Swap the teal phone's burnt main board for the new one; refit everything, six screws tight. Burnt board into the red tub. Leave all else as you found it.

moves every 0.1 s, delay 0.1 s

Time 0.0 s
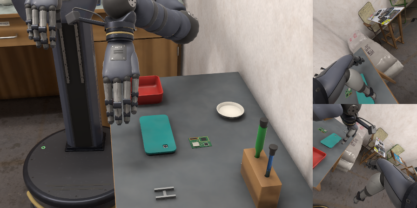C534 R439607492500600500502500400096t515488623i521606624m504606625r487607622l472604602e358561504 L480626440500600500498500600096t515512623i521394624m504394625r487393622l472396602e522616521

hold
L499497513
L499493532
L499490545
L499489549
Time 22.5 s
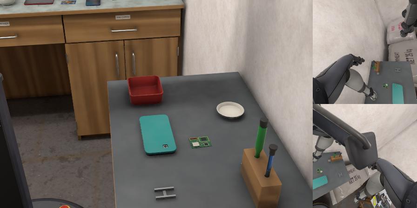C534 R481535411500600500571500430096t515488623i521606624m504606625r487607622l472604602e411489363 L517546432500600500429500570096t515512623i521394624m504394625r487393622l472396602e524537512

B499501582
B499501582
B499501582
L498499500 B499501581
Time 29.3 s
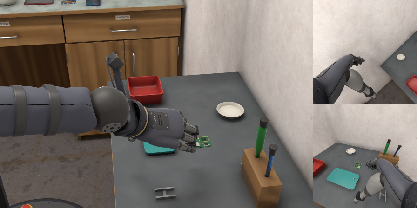C534 R505631417493584554599500513096t515488623i521606624m504606625r487607622l472604602e415568356 L516546523500600500400500508096t515512623i521394624m504394625r487393622l472396602e466537591

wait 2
Lm500503500
Li498500500m500520498r500513502l500503502
Li496500500m500547483r500540494l502524507
Li495500500m502556459r502562468l506556494
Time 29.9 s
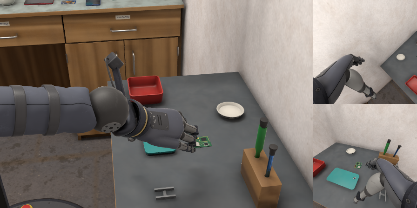C534 R505631417493584554599500513096t515488623i521606624m504606625r487607622l472604602e414568356 L516546523500600500400500508096t515512623i520394624m504406625r487400623l472397603e466537591

Li496500500m502541454r503553450l507562465
Lm502517466r502526453l505540454
Lr501505473l502511463
Lm500501495r500500490l500500487
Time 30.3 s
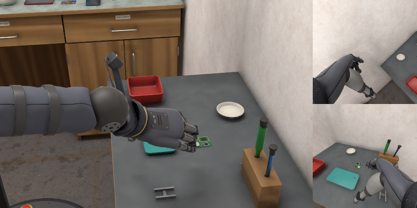C534 R505631417493584554599500513096t515488623i521606624m504606625r487607622l472604602e414568356 L516546523500600500400500508072t515512623i516395624m506456579r490460577l479462576e466537591

Lr500499497l501500497
Rm500497500 Lm500500499r500500498l501500498
Ri498500500m500480498r500487501l500497502
Ri496500500m500452483r500460494l502476507
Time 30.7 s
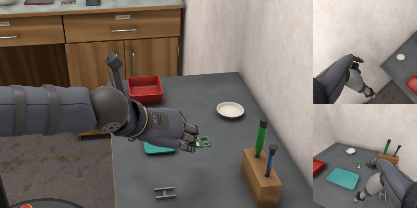C534 R505631417493584554599500513096t515488623i521606624m504605625r487607622l472604602e414568356 L516546523500600500400500508072t515512623i515395624m506457574r490460567l479462561e466537591

Ri495500500m502443459r502439468l506444494 Ll500500499
Ri496500500m502459454r503448451l507438465
Rm502483466r502474452l505460454 Ll500499499
Rr501494472l502489463
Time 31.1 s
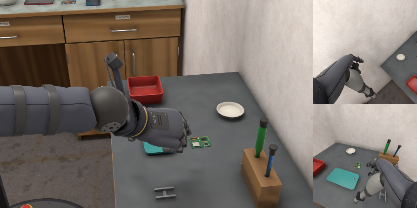C534 R505631417493584554599500513072t515488623i516605624m506544579r490540577l479538576e414568356 L516546523500600500400500508072t515512623i515395624m506456574r490460566l479461560e466537591

Rm500500495l500500487
Rr500500498l501500497
Rm500500499r500500499l501500498 L501502499
L505510494498498500500
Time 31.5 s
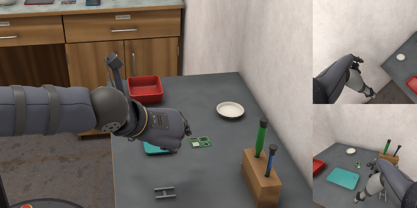C534 R505631417493584554599500513072t515488623i515605624m506544574r490540567l479538562e414568356 L516546523500600500400500508072t515512623i515395624m506456574r490460566l479461560e466537591

L512522486496496501500
L517537476495494502500
Rl500501499 L520552467494492502500
L518565459492490501500
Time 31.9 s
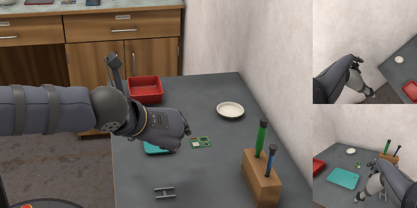C534 R505631417493584554599500513072t515488623i515605624m506543574r490540566l479539560e414568356 L521557515498600494400498501072t515512623i515395624m506456574r490460566l479461560e468543587

L512576452492490500500
L502582445493491499500
L490584439493493499500
L478580436492496498500
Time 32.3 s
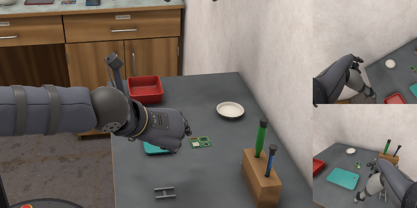C534 R505631417493584554599500513072t515488623i515605624m506543574r490540566l479539560e414568356 L524594490498598482401496487072t515512623i515395624m506456574r490460566l479461560e467566568

L468572436492498497500e478543461
L462561439492499496500e477536463
L460547445493500496500e476529467
L463534454493502497500e478522473
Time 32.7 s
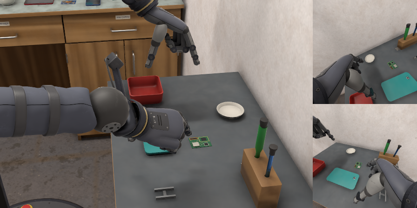C534 R505631417493584554599500513072t515488623i515605624m506543574r490540566l479539560e414568356 L509621464503596471401499486072t515512623i515395624m506456574r490460566l479461560e458582552

L472522467495502498500
L484512481497501499500
L494504493
hold
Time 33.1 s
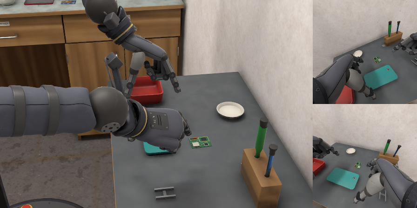C534 R505631417493584554599500513072t515488623i515605624m506543574r490540566l479539560e414568356 L501627454504594466401500488072t515512623i515395624m506456574r490460566l479461560e453587546

hold
hold
hold
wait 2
Rt500505501i500492501 L502511493t500495501i500508501
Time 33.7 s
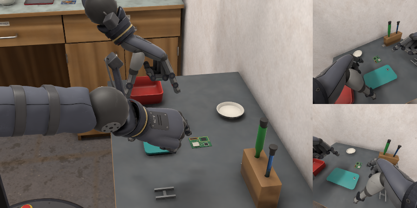C534 R505631417493584554599500513072t515488623i515605624m506543574r490540566l479539560e414568356 L501627454504594466401500488072t515512623i515395624m506456574r490460566l479461560e453587546

L503522486
Ri500494501 L502527483i500506501
Rt500505501i500496501 L501524484t500495501i500504501
Rt500504500i500500501 L500515490t500496500i500500501e501501490
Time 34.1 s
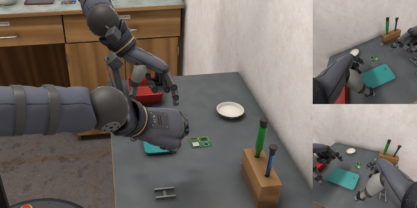C534 R505631417493584554599500513063t515493624i515598625m506543574r490540566l479539560e414568356 L502636449504594466401500488063t515507624i515402625m506456574r490460566l479461560e451588539

hold
L501500501
hold
L500501499t500498500i500503499
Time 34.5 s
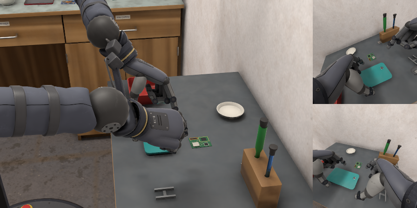C534 R505631417493584554599500513059t515497624i515598626m506543574r490540566l479539560e414568356 L502638447504594466401500488059t515503624i515402626m506456574r490460566l479461560e452588538

L501508493t500492501i500505501
L503515487t500499500i500501499
L504518485
L504518487
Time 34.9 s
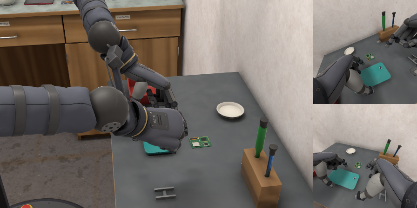C534 R505631417493584554599500513059t515497624i515598626m506543574r490540566l479539560e414568356 L502642444504594466401500488053t515499625i515406626m506456574r490460566l479461560e452589535

L502515493
L500511498
L499506501
hold
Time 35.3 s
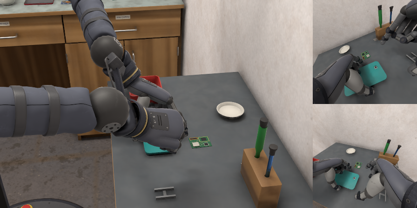C534 R505631417493584554599500513059t515497624i515598626m506543574r490540566l479539560e414568356 L504648441504594466401500488056t515502624i515404625m506456574r490460566l479461560e451589530

L500500500
hold
hold
L500500500
L500501500
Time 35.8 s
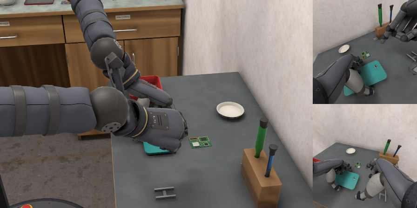C534 R505631417493584554599500513059t515497624i515598626m506543574r490540566l479539560e414568356 L503649441504594466401500488057t515502624i515404625m506456574r490460566l479461560e450589530

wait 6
L499501500
hold
hold
hold
L500502500t499500500
hold
hold
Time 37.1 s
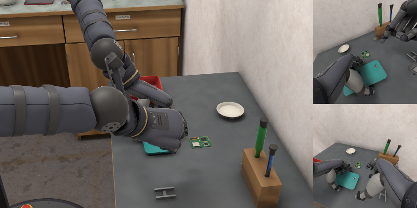C534 R505631417493584554599500513059t515497624i515598626m506543574r490540566l479539560e414568356 L503649441504594466401499488057t515502624i515404625m506456574r490460566l479461560e450589529

L500501500i499501501
L500500500
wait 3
Lt500494500i500507499
Li500510499
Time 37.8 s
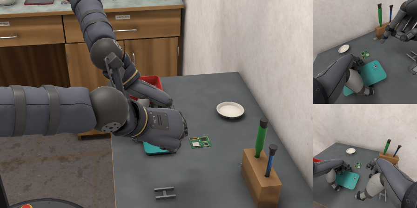C534 R505631417493584554599500513059t515497624i515598626m506543574r490540566l479539560e414568356 L503649441504594466401500488055t515501624i515406626m506456574r490460566l479461560e450589529

Lt500494500i500510499
Lt500494500i500501500
Lt500494500
Li501506501
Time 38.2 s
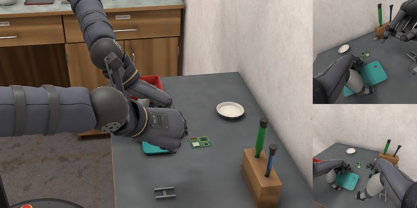C534 R505631417493584554599500513059t515497624i515598626m506543574r490540566l479539560e414568356 L503649441504594466401500488048t515497624i515412625m506456574r490460566l479461560e450589529

Lt500492501i501512500m500500498r500500498l500500498
Lt500489501i501517500m500500497r500500497
Lt500488500m500500497l501500497
Lt500487500i500513499m500500497r500500497
Lm500500497r500500497l501499498
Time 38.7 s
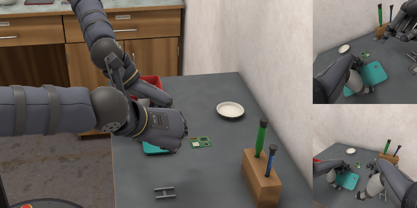C534 R505631417493584554599500513059t515497624i515598626m506543574r490540566l479539560e414568356 L504649441504594466401500488046t516496624i515414626m506456571r490460563l479461557e450589529

Lm500500497l500500498
Lm500500497r500500497l500500498
hold
Li501513500m500500497r500499497l500499498
hold
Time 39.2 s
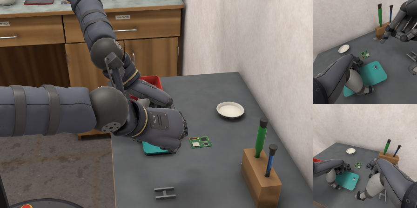C534 R505631417493584554599500513059t515497624i515598626m506543574r490540566l479539560e414568356 L503649441504594466401500488046t515496624i515414625m506456567r490460559l479460554e450589529

Lm500500497r500499498l500499498
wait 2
L500499500m500499499r500499499l500499499
L500498500
L500497500
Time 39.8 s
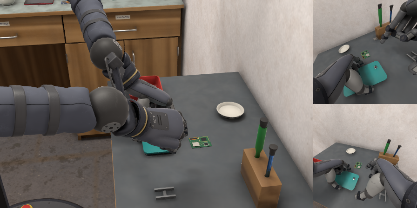C534 R505631417493584554599500513059t515497624i515598626m506543574r490540566l479539560e414568356 L503649441504594466401500488046t515496624i515414625m506456563r490459557l478459552e450589529

L500495500r499499499
hold
hold
hold
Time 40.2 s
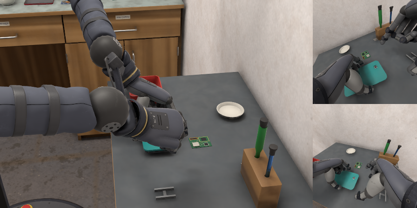C534 R505631417493584554599500513059t515497624i515598626m506543574r490540566l479539560e414568356 L503648441504594466401500488046t515496624i515414625m506455563r490458556l478458551e450589530

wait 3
R500507507t500503501i500499500
R499515513t500508501i500494501m500500499r500500499l500500499
R499519516t500502501i499500500m501500500r500500501l500499500
R499520515t500506501i500496501m500500499r500500499l500500499
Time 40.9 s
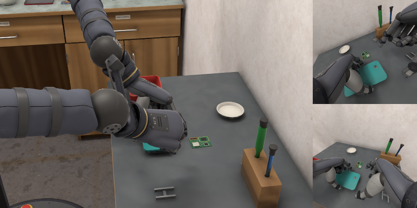C534 R505635420493584554599500513053t515501625i515595626m506543574r490540565l479539559e415571359 L503648441504594466401500488046t515496624i515414625m506455563r490458556l478458551e450589530

R499519516t500496499i500502499m500500501r500500501l500500501
R498519515
R498518514
R499517512l501500500
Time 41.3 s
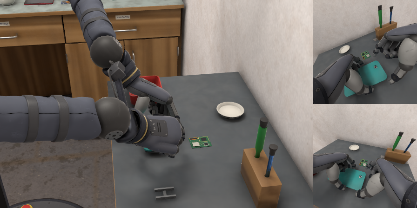C534 R504642426493584554599500513054t515500625i515595626m506543574r490540566l478539560e416576364 L503648441504594466401500488046t515496624i515414625m506455563r490458556l478458551e450589530

R500515508
R500511503
R500505500
hold
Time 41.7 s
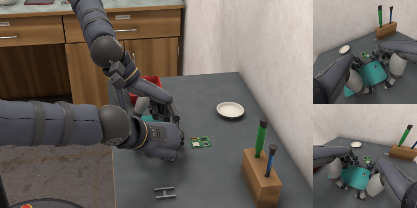C534 R504649430493584554599500513057t515498624i515596626m506543575r490540566l479539560e417579368 L503648441504594466401500488046t515496624i515414625m506455563r490458556l478458551e450589530

R500500500
hold
hold
R500500500
R500501500
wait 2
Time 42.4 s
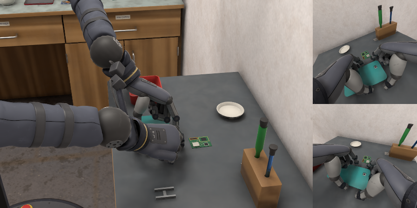C534 R504649430493584554599500513057t516497624i515596626m506543575r490540566l479539560e417579368 L503648441504594466401500488046t515496624i515414625m506455563r490458556l478458551e450589530

R499501501t499500501
R499502501
hold
R499502500t498500500
Ri500498500
Rt499507501i500492501m500500498r500500498l500500499
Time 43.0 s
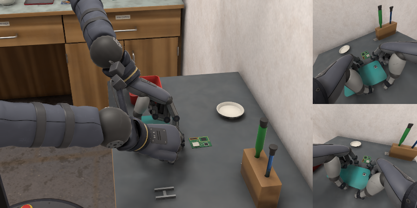C534 R505649430493584554599500513058t516497625i515596625m506543575r490540566l479539560e418579368 L503648441504594466401500488046t515496624i515414625m506455563r490458556l478458551e450589530

Rt499514501i500485501m500500497r500500497l500500497
R499501500t499516501i500484501
R499500500t499511501i500491501m500500497r500500497l501500497
Rt498503500i499498500m500500497r500500497l501501497 Lt502487500r500499500
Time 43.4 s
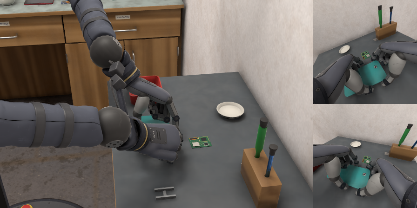C534 R504649430493584554599500513045t517505626i516586626m506543572r490540563l479539557e417579368 L503648441504594466401500488046t515496624i515414625m506455563r490458556l478458551e450589530

Rt498495499i499505499m500500497 L500500500
Ri500505499m500500497r500501498l500501499
Rm500500501r500501501l500500501
Rt499499500i501500500r500501502l500499502
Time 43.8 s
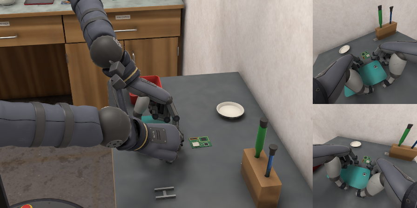C534 R504649430493584554599500513051t516502625i515591626m506543569r490541561l479540555e417579368 L503648441504594466401500488046t516496624i515414625m506455563r490457556l478458551e450589530

Rt499505500i500494500r500500501
Rt499507500i500492500m500501498r500501498l500500498
Rt499508500i500493500m500500497
Rt499508500i500493500r500500497
Rt499508500i500492500m500500497r500501497l501501498
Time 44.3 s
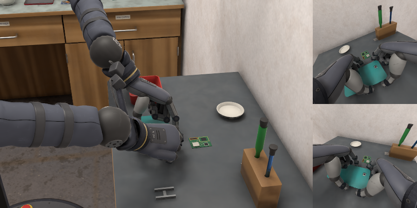C534 R504649430493584554599500513045t516505625i515586626m506544568r490542560l478540554e417579368 L503648441504594466401500488046t516496624i515414625m506455563r490457556l478458551e450589530

Rm500500497l501501498
Rr500501497l500501498
Rt499508500m500501497
Rr499501498l500501499 Lt500487500
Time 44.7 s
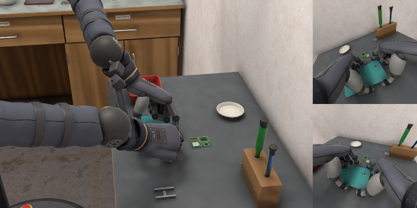C534 R504649430493584554599500513044t516506625i515586626m506544565r490542557l479541552e417579368 L503648441504594466401500488046t516496624i515414625m506455563r490457556l478458551e450589530

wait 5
Lt499493500i500507500
Lt500499500i500501500
Lt500501500i500499500
Lt500502500i500497500
Lt500503500i500496500
Lt500507500i500491500m500501502r500501502l500501501
Lt500514499i501485499m500501506r500503503l501502503
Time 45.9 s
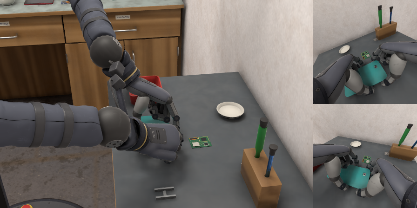C534 R504649430493584554599500513044t516506625i515586626m506545563r490543556l478542551e417579368 L503648441504594466401500488052t516499624i515410625m506455563r490457556l478458551e450589530

Lt499511499i500486498m500502507r500502506l501502506
Lm500501507r500500505l500501504
Lm500500505r500500503l500500502
Li500499500m500499504r500500502l500500502
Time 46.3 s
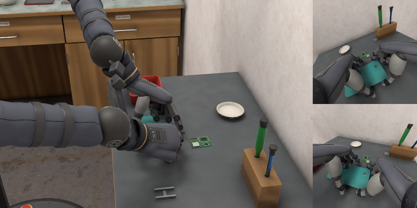C534 R504649430493584554599500513044t516506625i515586626m506545563r490543556l478542551e417579368 L503648441504594466401500488070t515512623i515395624m506457571r490459562l478460556e450589530

Lr500500502
Lr500500502
Lr500500502l501500501
Ll501500501
hold
Lr500501501l500500501
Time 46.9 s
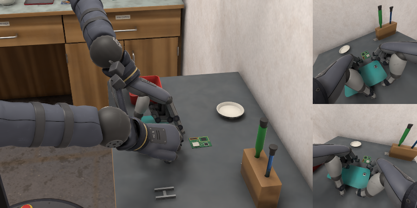C534 R504649430493584554599500513044t516506625i515586626m506545563r490543556l478542551e417579368 L503648441504594466401500488071t515512623i515395624m506456574r490460566l478460559e450589530

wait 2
L500491502e504498505
L501482503e506497508
L503480501499500504500e508496505
L504483498499500508500e510494499
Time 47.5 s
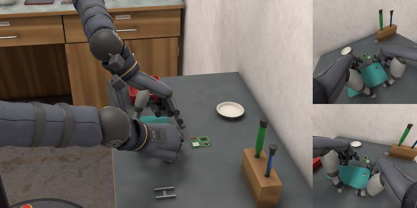C534 R504649430493584554599500513044t516506625i515586626m506545563r490543556l478542551e417579368 L503643441503594466401499488071t515512623i515395624m506456574r490460566l478460559e452589531

L506489495500500512500
L506495492500500514500
L507497490499500515500
L507498490499501516500
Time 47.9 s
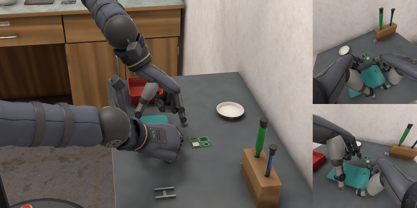C534 R504649430493584554599500513044t516506625i515586626m506545563r490543556l478542551e417579368 L505639438484592465403478487071t515512623i515395624m506456574r490460566l478460559e458585527

L507498491499501516500
L506498492499500515500
L503498495499500509500
L501499498
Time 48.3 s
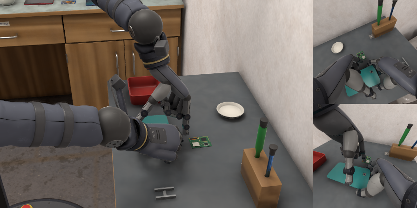C534 R504649430493584554599500513044t516506625i515586626m506545563r490543556l478542551e417579368 L507638435466587464409460488071t515512623i515395624m506456574r490460566l478460559e461582522

hold
hold
Lt505497501i501498499m500500501
Lt533477502i503487495m500501515r500500505l500500501
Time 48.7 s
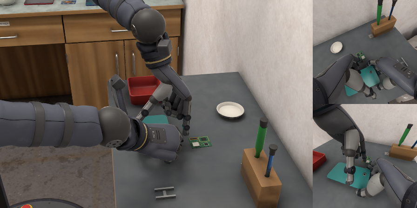C534 R504649430493584554599500513044t516506625i515586626m506545563r490543556l478542551e417579368 L507638435465587464409459489071t515512623i515395624m506456574r490460566l478460559e462581521

Lt557446489i507473485m498471546r498491535l500500516
Lt554420469i509465476m497419545r494449554l493478541
Lt518410453i509474480m499397516r492405532l483436537
Lt491431459i505488489m501420487r491404498l479422513
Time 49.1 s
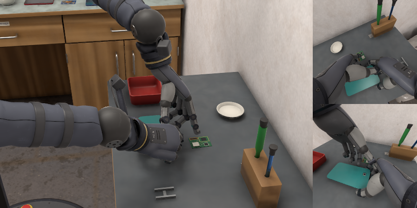C534 R505649429494584554599500512044t515506625i515586626m506545563r490543556l478542551e417579368 L506638435465587465409459490059t574462613i523367608m503409627r486437614l477454589e462581521

Lt481442466i502494494m501465481r499440477l486440489
Lt486462478i499501501m500492494r501483489l496475486
Lt486482491i494520515m499521513r502504503l500495496
L516492503t478498498i491555527m499569515r502544520l502516510
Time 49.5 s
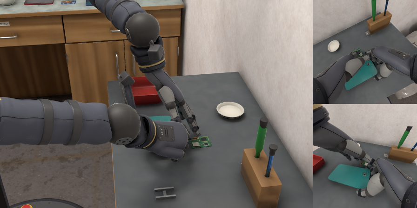C534 R507647429490583555599502514044t515507625i515587625m506545563r490543556l478542551e420578368 L503640434464587467409460493050t574425594i524365606m504356611r483360603l459382590e461582521

Lt467511496i492579521m501598482r505586502l511559510
Lt457522485i497570507m503579455r507589466l517577480
Rt502509500i501493500 Lt464520480m503544452r506558450l514559461
Rt503510500i500494500 Lt479519486i502521496l509524462
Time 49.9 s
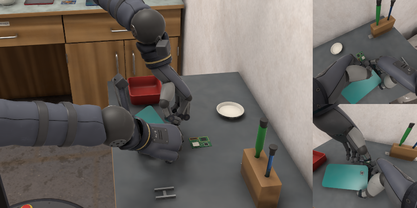C534 R504649429491584554599502514041t513507625i516581626m506545563r490543556l478542551e419578368 L507638435466587465409461490000t537440590i516439628m505453590r489453593l471453590e462581521

Rt501509499i500493499 Lt492509495i501509498m500501492l504503484
Rt500510499i500493499 Lt496504497i501507498r500500494l502501494
Rt500505500i500498500m500500501r500500501 L501501500r500500496l501499496
Rt499492501i499512502m500499505r500498503l501499503 L502503501i500505498m500500499
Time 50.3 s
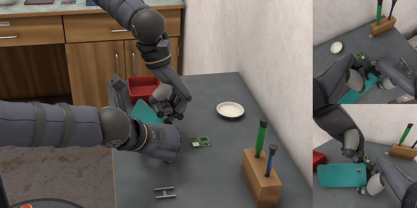C534 R504649429493584554599500513029t516515624i516573625m506545563r490543556l478542551e417579368 L507638435466587464409460489000t522455581i518453624m506456575r490460567l478462561e462581521

Rt499479501i499526501m500499509r501497506l500498504 L502505502t499501499i500503499l500499499
Rt499475499i500526499m500501508r500498508l500498505 L502506502
Rt499479497i500524496m500500506l500499503 L502506502t499500500
Ri500511497m500500504r500500504 L502505501i500501500
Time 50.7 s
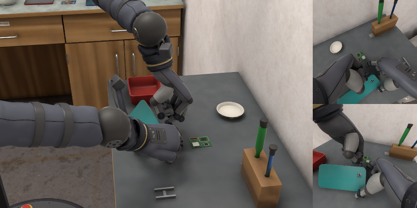C534 R504649429493584554599500513066t515491624i515601625m506545572r490540564l478540556e417579368 L508640436466587464409459489000t522456580i518455624m506456574r490460566l478461560e462582521

Rt500497499i500503499r500500502l500500502 L502505501i500499500
L501505502
Rt500503501 L501505502
Rl501500501 L502506502
